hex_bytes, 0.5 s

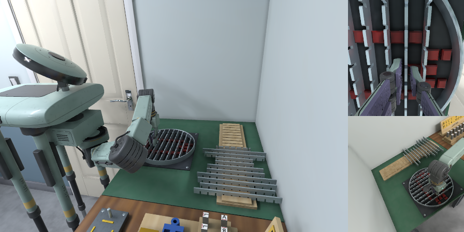R -146 531 875, 1 100 0, -97 1 23, 12. Base. Camera 1444, -3 41 91, 100 7 0

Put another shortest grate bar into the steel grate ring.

7F95D55DE7F180E4ABDFF800800800
